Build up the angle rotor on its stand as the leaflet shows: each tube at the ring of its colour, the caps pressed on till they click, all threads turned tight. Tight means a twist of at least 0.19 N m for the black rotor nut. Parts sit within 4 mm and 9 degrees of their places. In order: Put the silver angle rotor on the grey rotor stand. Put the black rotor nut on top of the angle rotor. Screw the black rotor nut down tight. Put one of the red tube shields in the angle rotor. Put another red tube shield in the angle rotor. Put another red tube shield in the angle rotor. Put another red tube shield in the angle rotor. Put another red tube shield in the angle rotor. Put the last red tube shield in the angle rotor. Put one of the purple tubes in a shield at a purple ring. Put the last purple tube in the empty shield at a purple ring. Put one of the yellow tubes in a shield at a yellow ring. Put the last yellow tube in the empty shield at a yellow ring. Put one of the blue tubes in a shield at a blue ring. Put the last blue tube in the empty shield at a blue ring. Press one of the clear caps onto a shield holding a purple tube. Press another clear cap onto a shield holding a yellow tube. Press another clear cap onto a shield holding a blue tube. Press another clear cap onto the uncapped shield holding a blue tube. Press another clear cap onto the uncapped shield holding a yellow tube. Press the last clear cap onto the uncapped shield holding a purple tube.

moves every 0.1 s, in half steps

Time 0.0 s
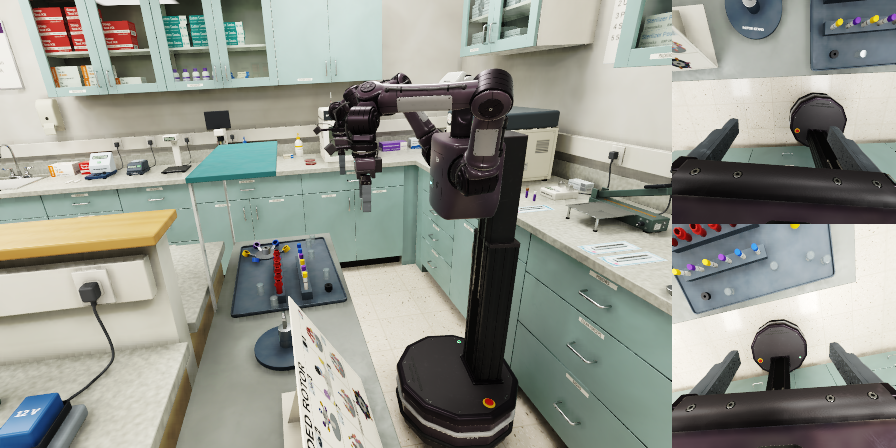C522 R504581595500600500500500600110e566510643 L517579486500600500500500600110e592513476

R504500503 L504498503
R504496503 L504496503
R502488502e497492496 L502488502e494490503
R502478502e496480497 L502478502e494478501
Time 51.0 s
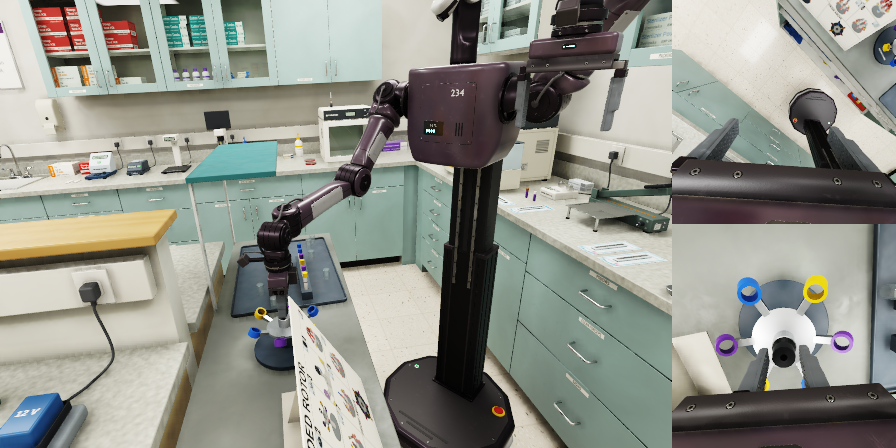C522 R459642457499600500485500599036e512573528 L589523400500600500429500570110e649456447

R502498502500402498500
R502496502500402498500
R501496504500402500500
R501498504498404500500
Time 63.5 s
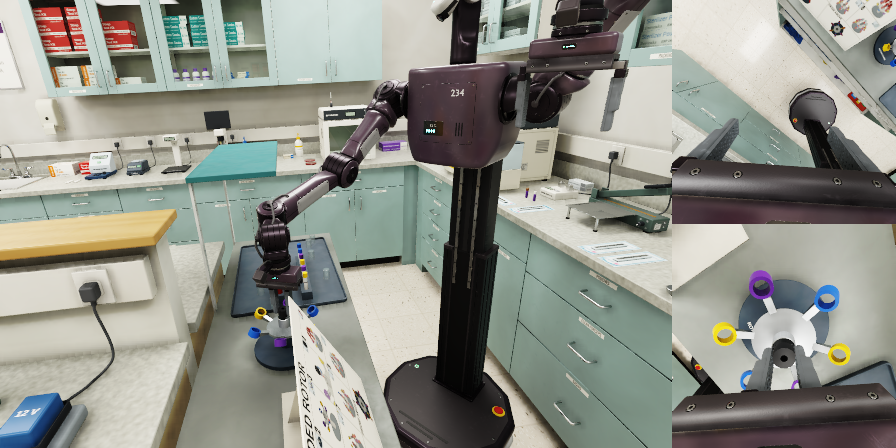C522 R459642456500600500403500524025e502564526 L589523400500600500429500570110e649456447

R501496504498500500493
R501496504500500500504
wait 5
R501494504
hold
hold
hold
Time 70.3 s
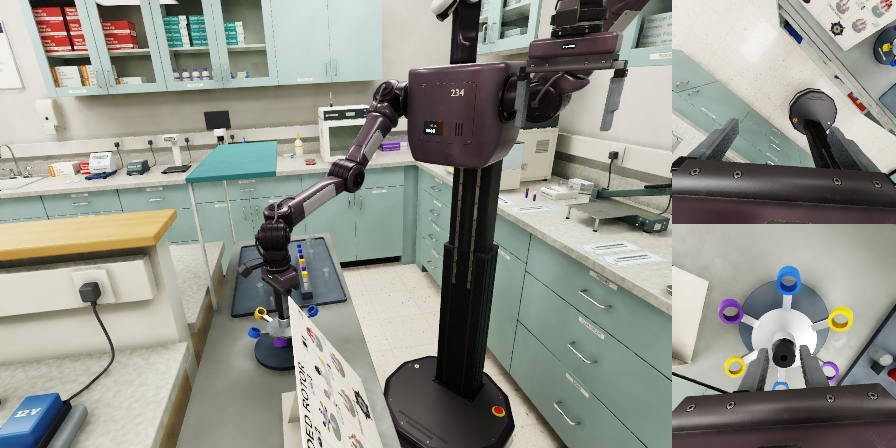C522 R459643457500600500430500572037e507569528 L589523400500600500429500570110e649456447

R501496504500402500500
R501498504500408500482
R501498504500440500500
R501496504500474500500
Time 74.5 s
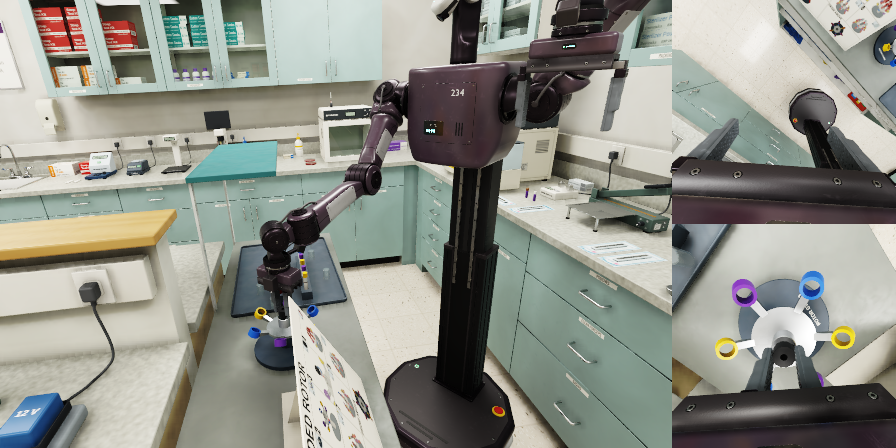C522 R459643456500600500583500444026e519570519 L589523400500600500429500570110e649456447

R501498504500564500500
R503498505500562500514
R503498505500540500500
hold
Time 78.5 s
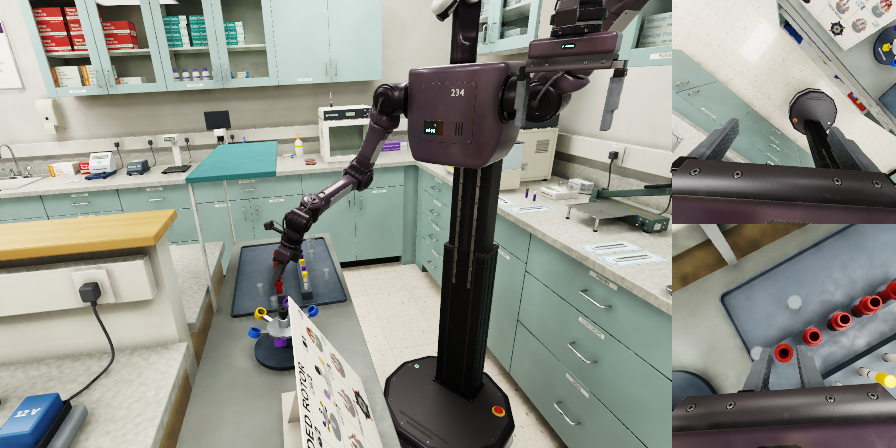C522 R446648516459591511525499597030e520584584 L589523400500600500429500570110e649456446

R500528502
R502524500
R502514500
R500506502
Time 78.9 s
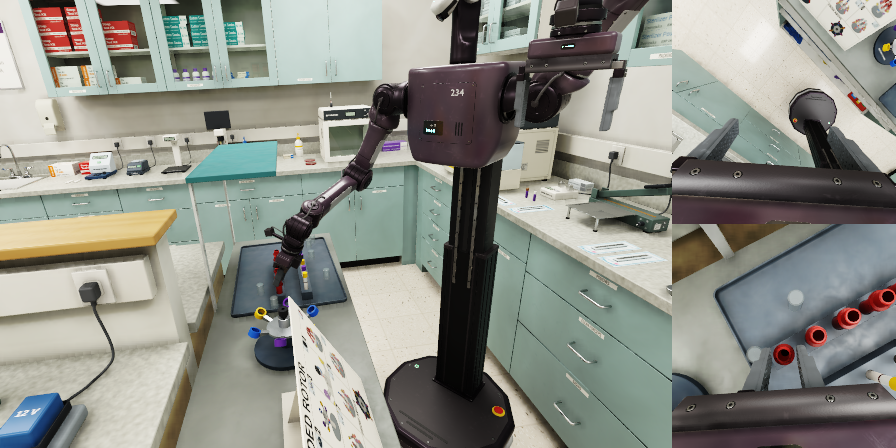C522 R446654516459591511526500597030e519584583 L589523400500600500429500570110e649456446

hold
hold
R502498500500500500480
hold
hold
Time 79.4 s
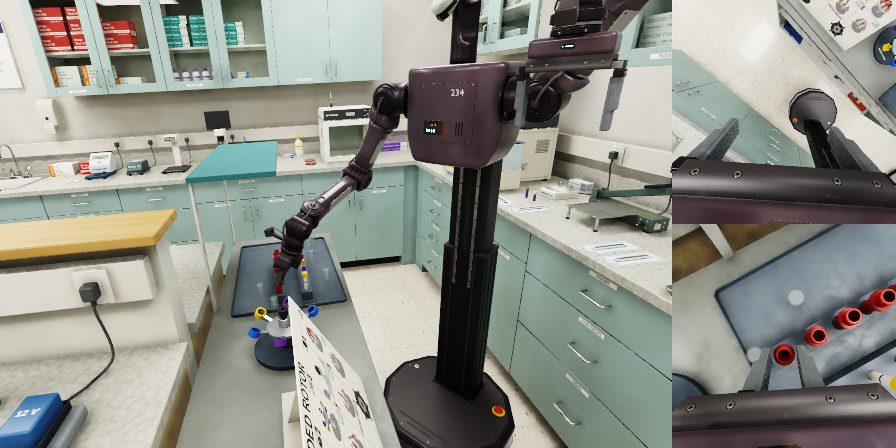C522 R446654516459591511526500597030e519584583 L589523400500600500429500570110e649456446

R502500502
hold
hold
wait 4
R502500500
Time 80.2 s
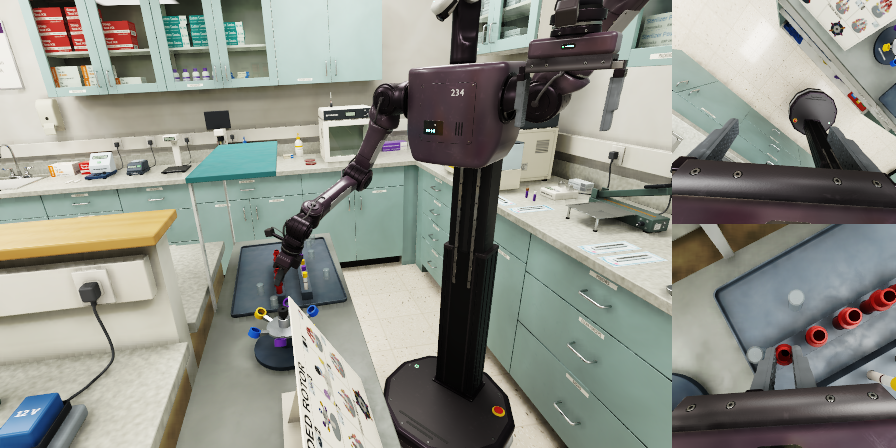C522 R446654516459591511526500597018e519584583 L589523400500600500429500570110e649456446

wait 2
R502502500
hold
R502498500
R502482500
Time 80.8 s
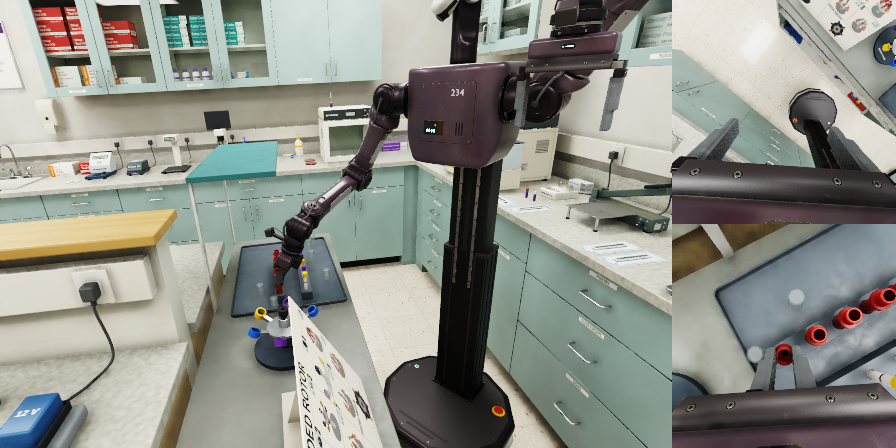C522 R446654516459591511525500597018e518584583 L589523400500600500429500570110e649456446

R500462502
R502450502
R502446498
R504438486498496502500
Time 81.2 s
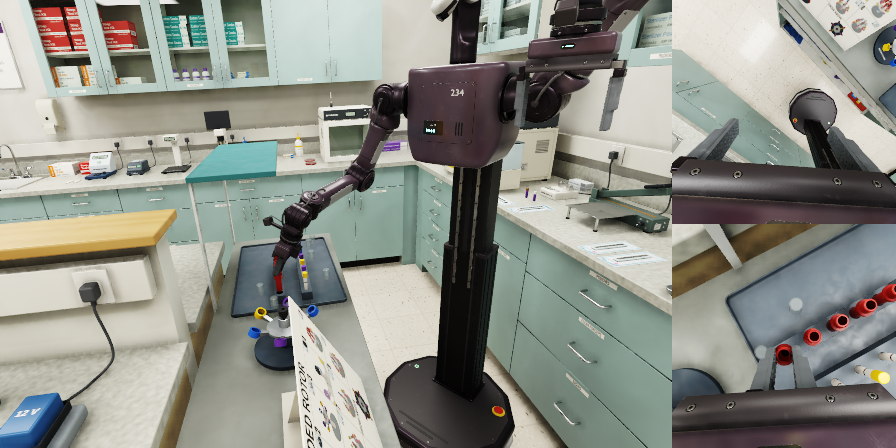C522 R446643515459591510525500597018e521584583 L589523400500600500429500570110e649456446

R506430471492490503500
R512434445485482504500
R517440424483478508500
R518448416481474509500
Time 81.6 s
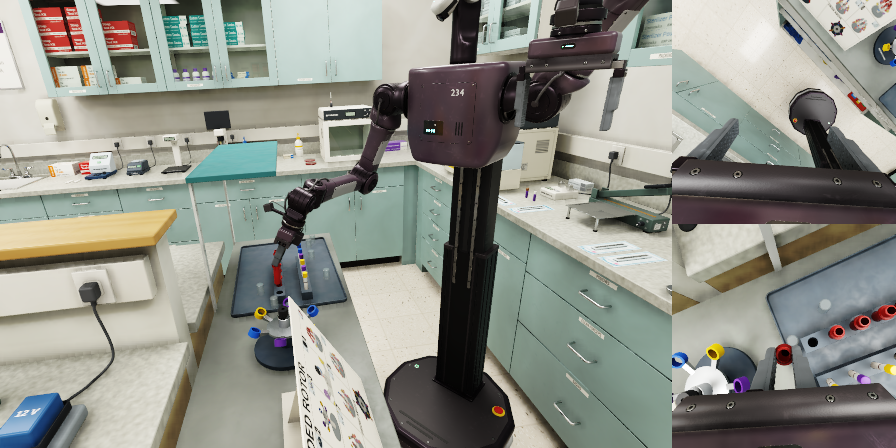C522 R449629502455589494511512599018e523586580 L589523400500600500429500570110e649456446

R518460416479472507500
R520466414477472507500e499504476
R520470412477474507500e493502479
R520476412477474507500
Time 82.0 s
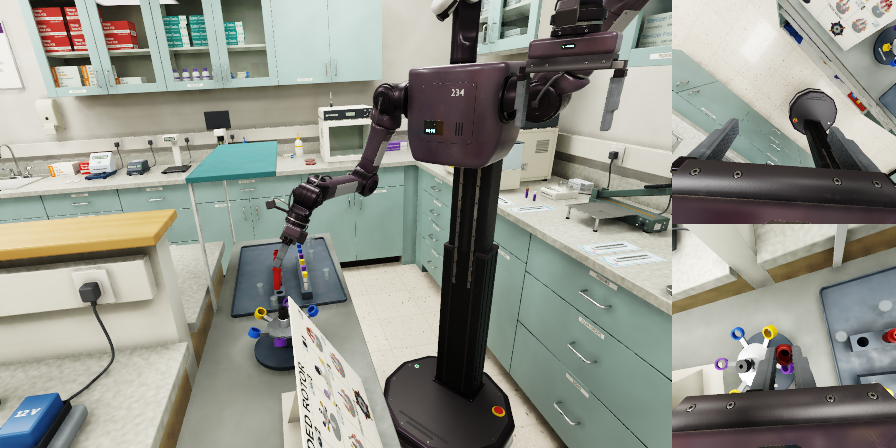C522 R453622482454584470489528595018e523587576 L589523400500600500429500570110e649456446

R520482410477472507500
R521490406479472507500
R521500402479474507500
R519518404481476507500
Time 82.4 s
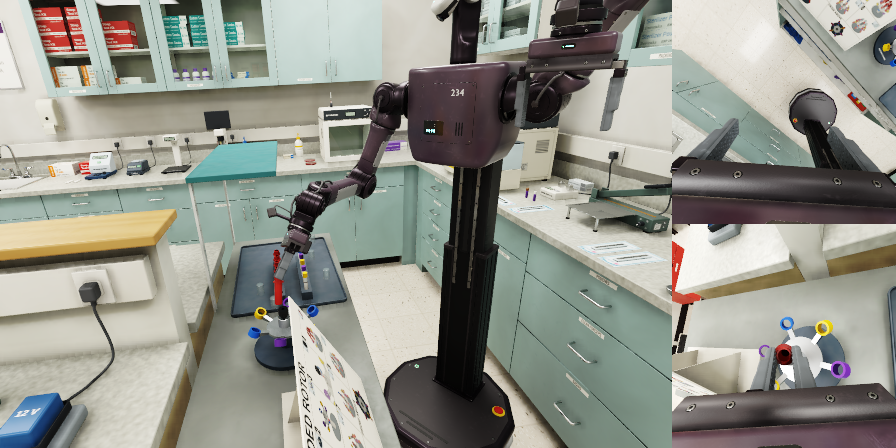C522 R457621460458575448469541585018e521587570 L589523400500600500429500570110e649456446

R514534411483480506500
R509544431490488503500
R506546454496494501500
R503530480498498502500
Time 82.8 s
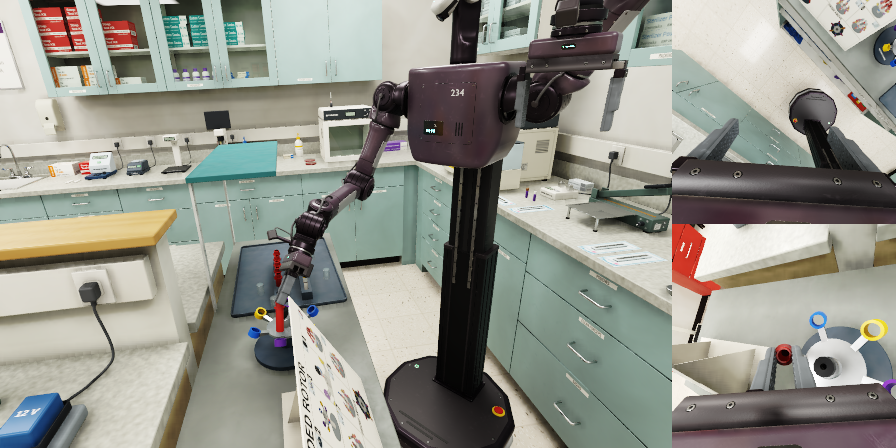C522 R459630446461570441461546580018e518586561 L589523400500600500429500570110e649456446

hold
hold
hold
hold
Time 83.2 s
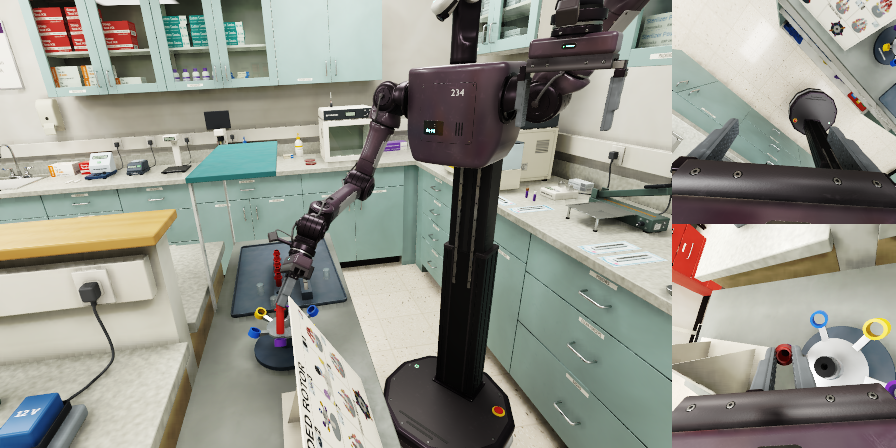C522 R459631446461570440461546580018e518586561 L589523400500600500429500570110e649456446

hold
hold
R500498500
R500498502
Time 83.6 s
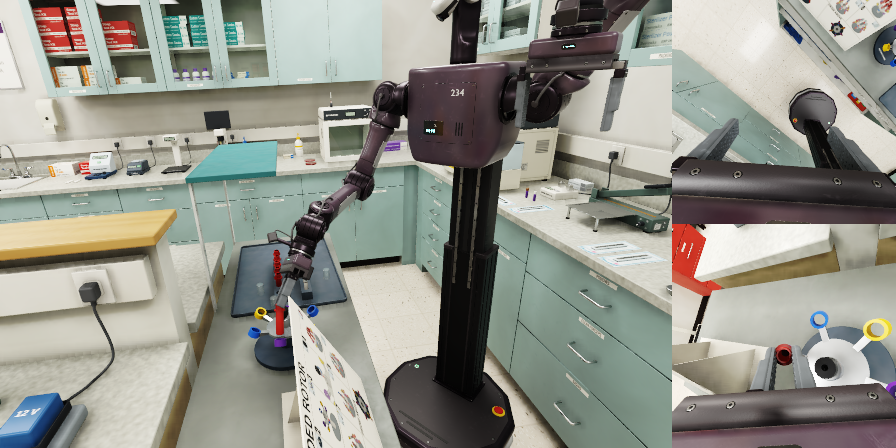C522 R459631446461570440461546580018e518586561 L589523400500600500429500570110e649456446

hold
hold
hold
R500506498
R501514494498500502500
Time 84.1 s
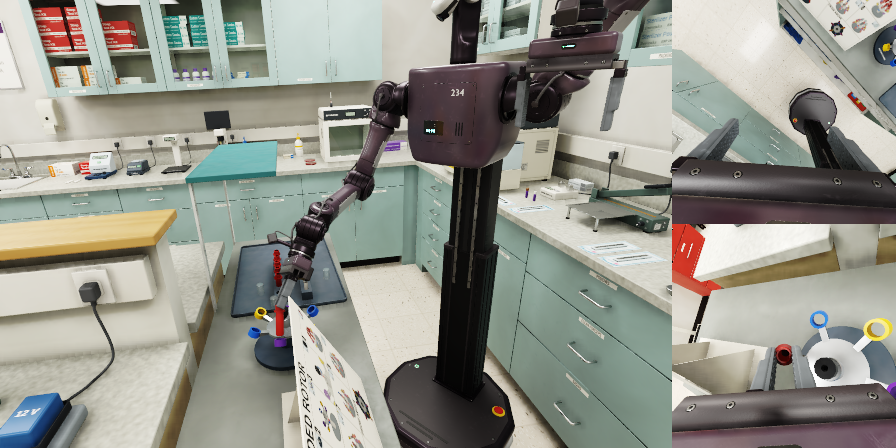C522 R458632445461570440461546580018e518586560 L589523400500600500429500570110e649456446

R501518492
R499520492
R500524488
R500532482
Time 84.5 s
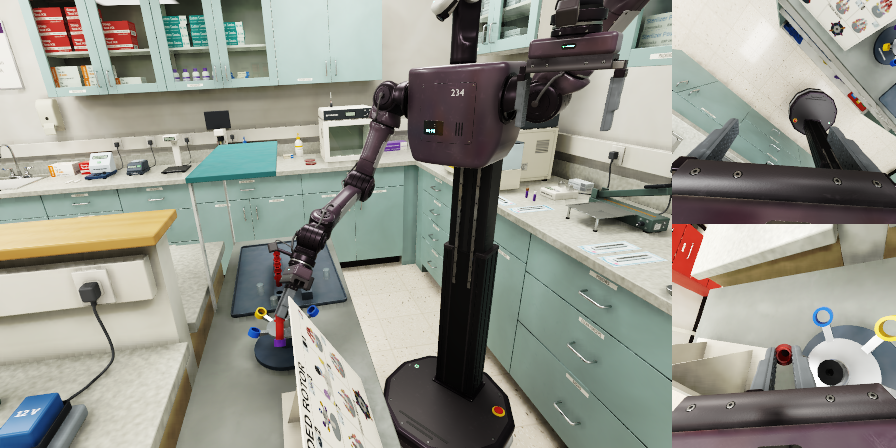C522 R458638442461569440461546579018e518586558 L589523400500600500429500570110e649456446

R501536480e492492467
R501534480e492492467
R502528486e496494469
R501520490500500500512e497494475
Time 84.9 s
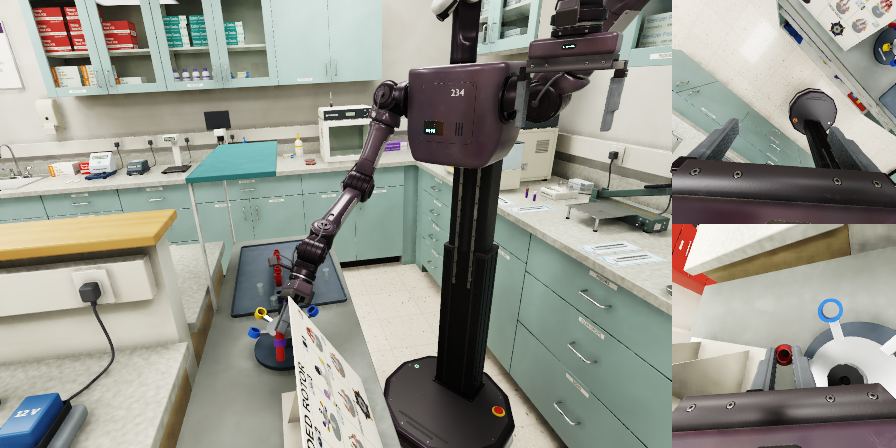C522 R458645438460569440461546579018e517585552 L589523400500600500429500570110e649456446

R501512496
hold
hold
hold
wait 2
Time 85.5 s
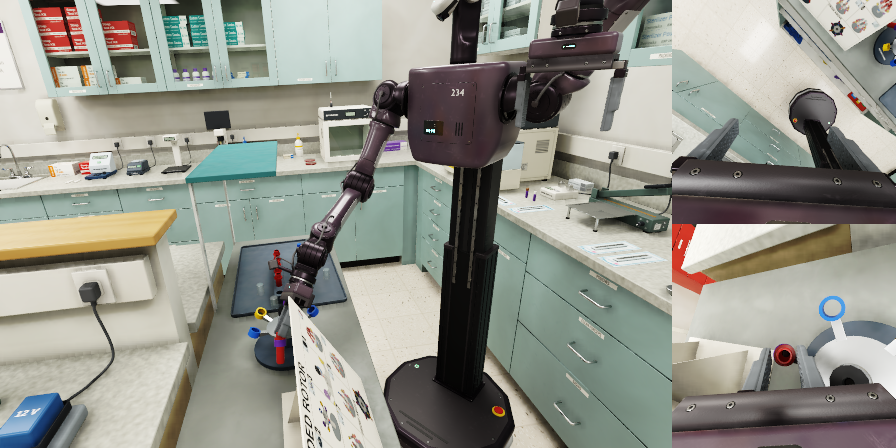C522 R458646437460569440461546579030e517584550 L589523400500600500429500570110e649456446

hold
R501496504
hold
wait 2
R502472518
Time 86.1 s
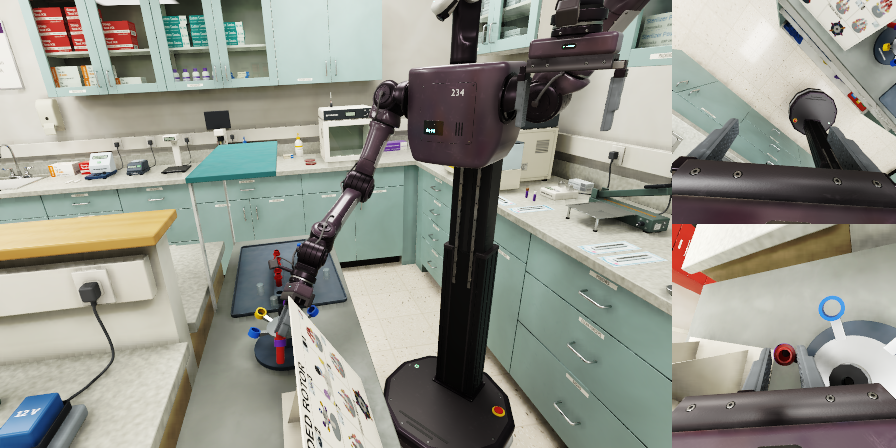C522 R458646437460569440461546579030e517584550 L589523400500600500429500570110e649456446

R501442536
R503428555
R503422567502500502500
R505428579504500503500
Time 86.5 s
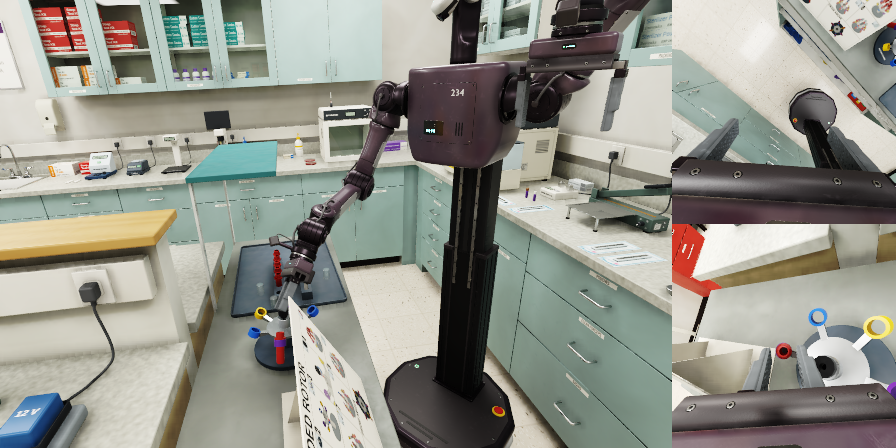C522 R459634446460569440461546579030e518586563 L589523400500600500429500570110e649456446

R508440588505500505500
R511464598509500507500e505492583
R514486605513500510500
R516510607513498512500
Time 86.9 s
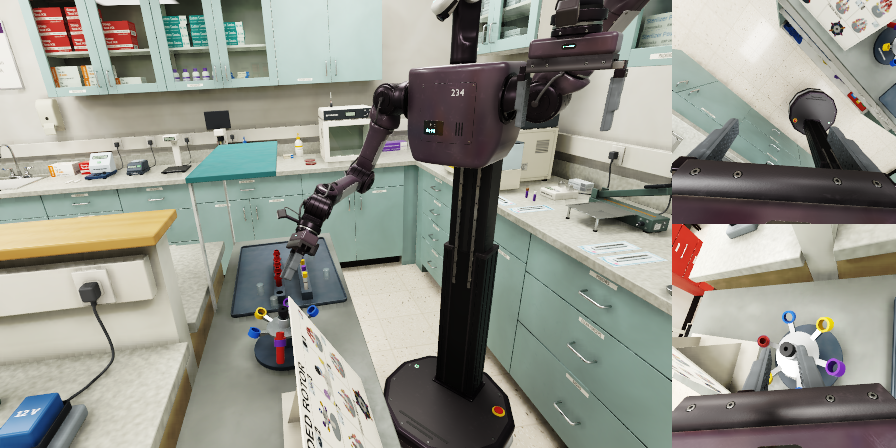C522 R461622469456571445458538582030e521585582 L589523400500600500429500570110e649456446

R513526609515498512500
R503532607515500512500
R492534606515500512500
R478536604516500512500
